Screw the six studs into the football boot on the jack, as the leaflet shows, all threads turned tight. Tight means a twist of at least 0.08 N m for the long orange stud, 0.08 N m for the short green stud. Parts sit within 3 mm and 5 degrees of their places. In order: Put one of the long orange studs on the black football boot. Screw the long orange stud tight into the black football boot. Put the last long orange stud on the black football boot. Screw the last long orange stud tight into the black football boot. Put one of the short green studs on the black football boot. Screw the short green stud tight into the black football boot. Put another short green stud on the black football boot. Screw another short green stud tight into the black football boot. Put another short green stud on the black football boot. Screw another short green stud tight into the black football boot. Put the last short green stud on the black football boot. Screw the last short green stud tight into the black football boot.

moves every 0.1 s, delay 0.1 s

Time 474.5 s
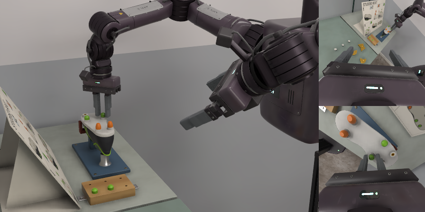C519 R455631595500600500407500536024e519547631 L519573455440555558546464581110e627573408

R501499500500447500500
R502499501500447500500
R501499501500446501500
R501499500500446501500e498501498
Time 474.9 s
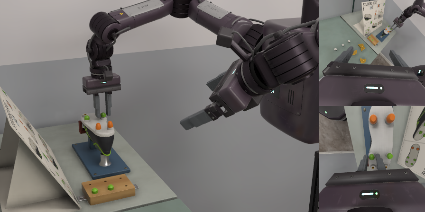C519 R455631595500600499416500446024e519544630 L519573455440555558546464581110e627573408

R501499500501446500500
R501500501501446500500e497501497
R501499500500446500500e498503499
R501500501500446500500
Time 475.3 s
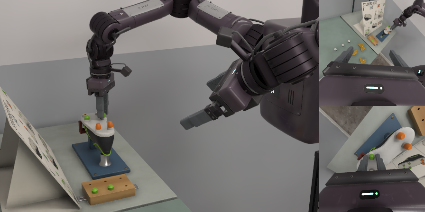C519 R455631595500600500484500401024e519544630 L519573455440555558546464581110e627573408

R501499501500446500500e498501498
R501499500500446500500
R501500500500446500500
R501499500500446500500e498501498
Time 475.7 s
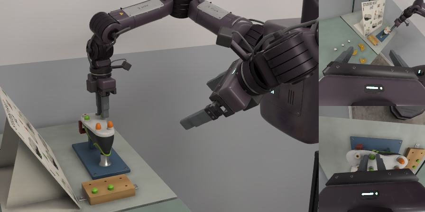C519 R455631596500600500554500416024e519544630 L519573455440555558546464581110e627573408

R502499501500446500500
R502499501500447500500e498501498
R501499500500446500500
R501500500500446500500
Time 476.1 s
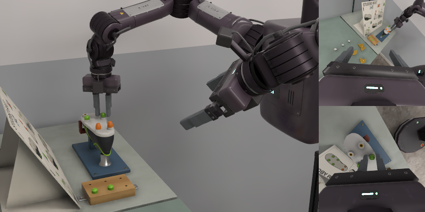C519 R455631595500600500599500483024e519544630 L519573455440555558546464581110e627573408

R501499500500450500500
R501499500500469500500
R501499501500490500500
hold
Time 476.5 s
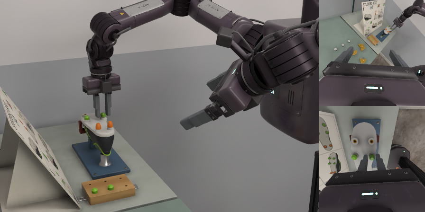C519 R455631595500600500586500551024e519542629 L519573455440555558546464581110e627573408

hold
R502500500500500500476
hold
hold
hold
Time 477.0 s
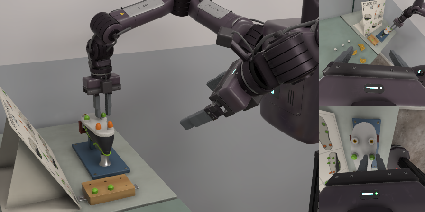C519 R455631595500600500586500551024e519542629 L519573455440555558546464581110e627573408

hold
hold
R501499501500504500500
R501499501500524500500
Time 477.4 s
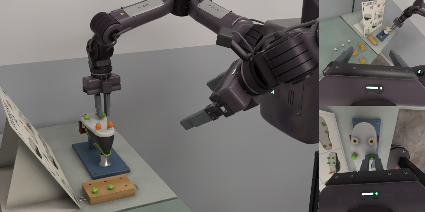C519 R455631595500600500586500551016e519542629 L519573455440555558546464581110e627573408

R501499501500544501500
R501499500500552501500
R501499500500554500500
R500499500500554500500
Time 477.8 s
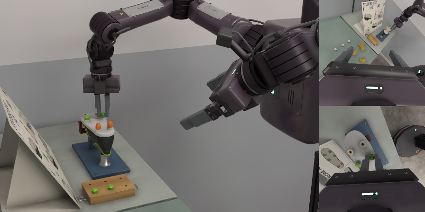C519 R455631595500600500599500486016e519545630 L519573455440555558546464581110e627573408

R500499501500554501500e498505500
R501499501500554501500
R500499501500554501500
R500499500500554501500
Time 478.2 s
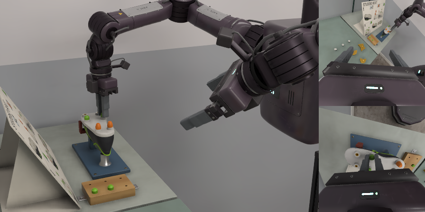C519 R455631595501600500556500417016e518548631 L519573455440555558546464581110e626573408

R500499501500554501500e498504500
R500499501500554501500
R500499501500554501500
R500499501500554501500e498503499
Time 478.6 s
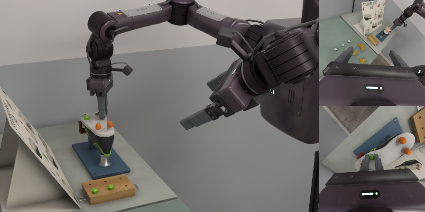C519 R455631595500600500476500403016e518551632 L519573455440555558546464581110e627573408

R500500501500554501500e499496497
R500500501500553501500
R500499501500554501500
R500499501500554500500e498500497
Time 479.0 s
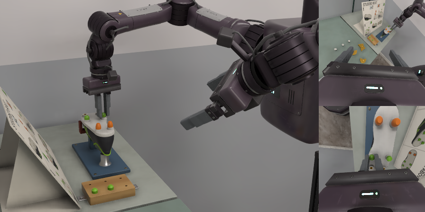C519 R455631595500600500412500452016e518551632 L519573455440555558546464581110e627573408

R501499501500554500500e500495497
R501499501500554501500
R501499501500554501500
R501499501500554500500e498499497
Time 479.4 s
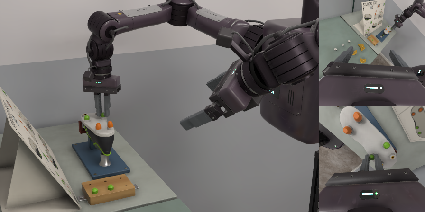C519 R455631595500600500403500523016e518551633 L519573455440555558546464581110e627573408

R501499501499554500500e499494496
R501500501500554501500
R501500500500554500500e498501498
R501500500499554500500e498496496
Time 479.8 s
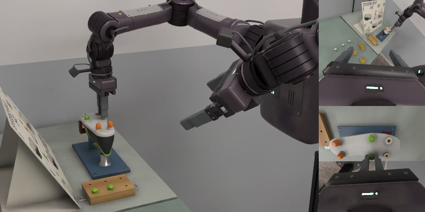C519 R455631595500600500462500592016e518551633 L519573455440555558546464581110e627573408

R501500500500554500500
R501499500500554500500
R501499501499550500500
R501499501500531501500e499501499
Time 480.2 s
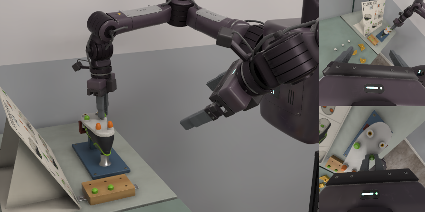C519 R455631595501600500542500591016e518552632 L519573455440555558546464581110e627573408

R501499500500510501500
hold
hold
R501499500500500500510
R501499500500500500508
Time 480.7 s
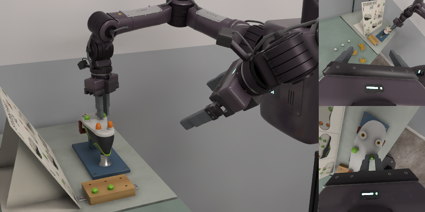C519 R455631595500600500558500582016e518552633 L519573455440555558546464581110e626573408

hold
hold
hold
hold
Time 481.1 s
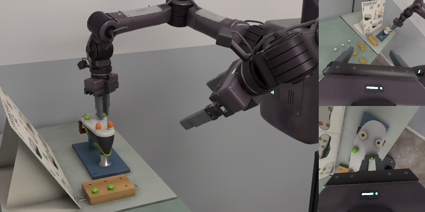C519 R455631595500600500558500582024e518552633 L519573455440555558546464581110e626573408

R501500501500496500500
R501500501500477500500
R501499500500457500500
R501499500500448500500e499493496
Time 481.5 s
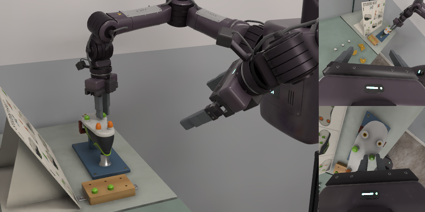C519 R455631595500600500544500590024e518552633 L519573455440555558546464581110e626573408

R502499501500446500500
R502499500500446500500
R501500500500446500500e499494495
R501500500500446500500
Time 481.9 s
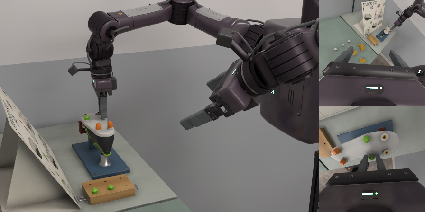C519 R455631595500600500465500593024e518550632 L519573455440555558546464581110e627573408

R501499500500446500500
R501499501501446500500e499493495
R501499501500446501500
R501499500500446500500e500492495
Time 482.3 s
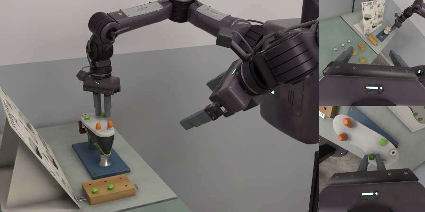C519 R455631595500600500407500536024e518547631 L519573455440555558546464581110e626573408

R502499500500446500500
R501499500500446500500
R501499501500446500500
R500499501500446501500
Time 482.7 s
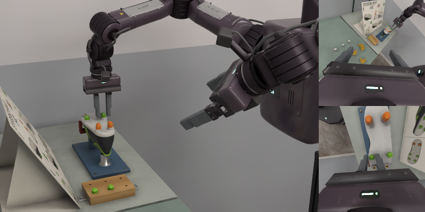C519 R455631595500600500411500455024e519544630 L519573455440555558546464581110e627573408

R501499500501446501500e498503499
R502499500501446500500
R502500501500446500500
R500499500500446500500e498500498
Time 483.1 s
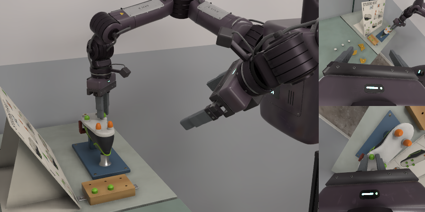C519 R455631595500600500464500407024e519544630 L519573455440555558546464581110e626574408

R501499501500446500500
R501500501500446500500e497502498
R501499500500446500500
R502499500500447500500
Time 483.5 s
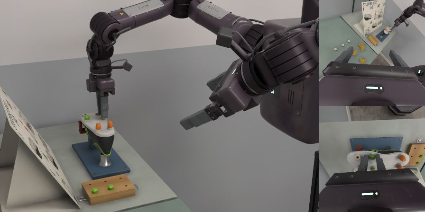C519 R455631595500600500554500416024e519544630 L519573455440555558546464581110e627573408

R501499500500446500500e498501498
R501500501501446500500
R501500501501446500500
R501499500500446500500
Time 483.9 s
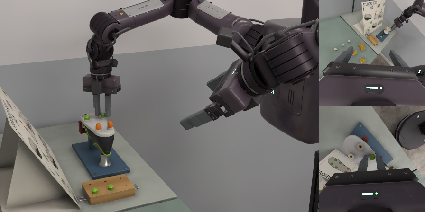C519 R455631596500600500599500483024e519544630 L519573455440555558546464581110e627573408

R502499500500450500500e499500498
R502499500500469500500
hold
hold
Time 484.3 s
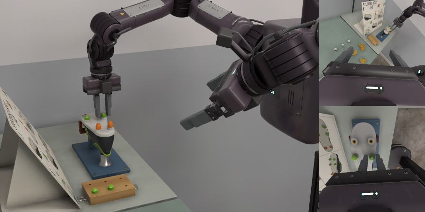C519 R455631595500600500587500550024e519543630 L519573455440555558546464581110e626573408

hold
R501499500500500500476
hold
hold
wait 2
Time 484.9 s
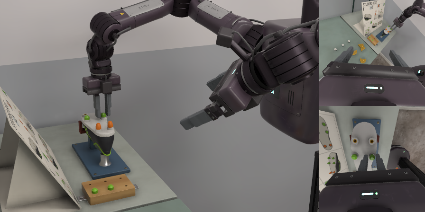C519 R455631595500600500586500551023e519543629 L519573455440555558546464581110e626573408

hold
R501499501500513500500
R501500501500535500500
R501500501500549500500
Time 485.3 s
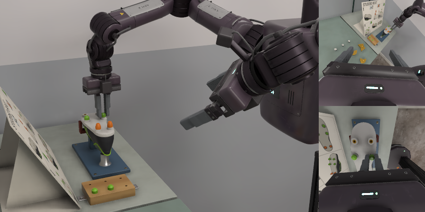C519 R455631595500600500588500548015e519543629 L519573455440555558546464581110e626573408

R501500501499553501500
R501500501499554501500
R501499501499554500500
R501499501500554500500e497503498
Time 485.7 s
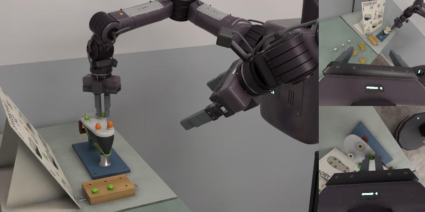C519 R455631595500600500594500466016e519547631 L519573455440555558546464581110e626573408

R501500501500554500500
R501500501500554500500
R501500501500554500500
R501500501499553500500e498503499
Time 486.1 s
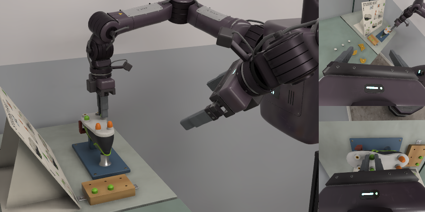C519 R455631595500600500547500412016e518550632 L519573455440555558546464581110e627573408

R501500501499554501500
R500499501500554501500
R500499501500554500500e498497496
R500499501499554500500
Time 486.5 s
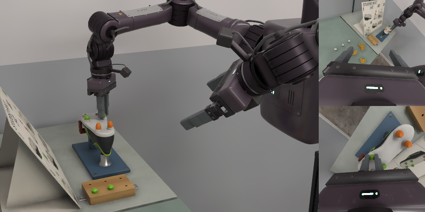C519 R455631595500600500457500410016e518552633 L519573455440555558546464581110e626573408

R500499501500554500500
R500499501500554500500e498500497
R501500501500554501500e500494497
R501500501500554501500
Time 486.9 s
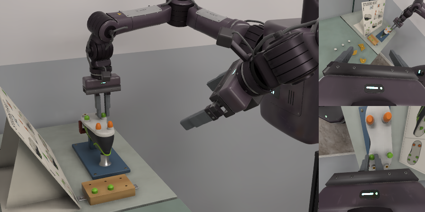C519 R455631595501600500404501472016e518552632 L519573455440555558546464581110e626573408

R500499501500553500500
R500499501500554500500e498499497
R501500501500554501500e499496497
R501500501500554501500
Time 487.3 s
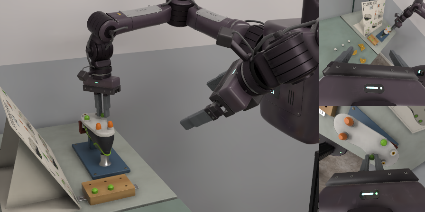C519 R455631595500600500415500552016e518552632 L519573455440555558546464581110e626573408

R501499500500554500500e498501498
R500499500500554500500e498496496
R501500500500554501500
R501500500500554501500
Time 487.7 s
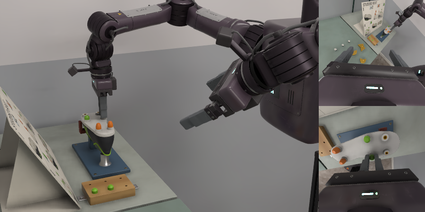C519 R455631595501600500482500598016e518551632 L519573455440555558546464581110e627573408

R501500501500553500500e498502498
R501499501500541500500
R501499501500519500500
R501499501500505500500
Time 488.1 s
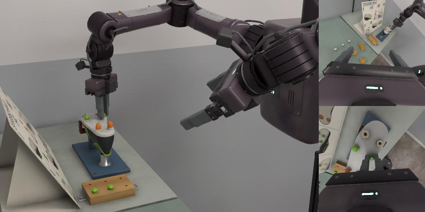C519 R455631595500600500554500584016e518552633 L519573455440555558546464581110e627573408

hold
hold
R501500501500500501510
R501500501500500501508
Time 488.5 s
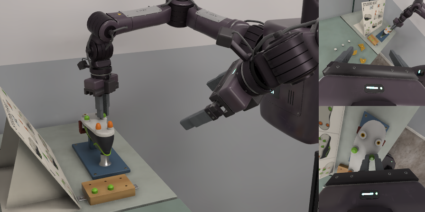C519 R455631595501600500558500582016e518553633 L519573455440555558546464581110e627573408

hold
hold
hold
R501499500
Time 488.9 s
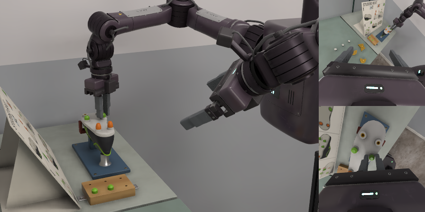C519 R455631596500600500558500582024e518553633 L519573455440555558546464581110e627573408

R501499500500489500500
R501499500500471500500
R501499500500459500500e499494496
R501499500500455500500
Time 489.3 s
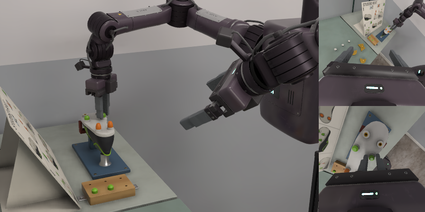C519 R455632596500600500539500592024e518553633 L519573455440555558546464581110e627573408

R501499500500455500500
R502499500500455500500
R501499500500455500500e499493495
R501499501500455500500
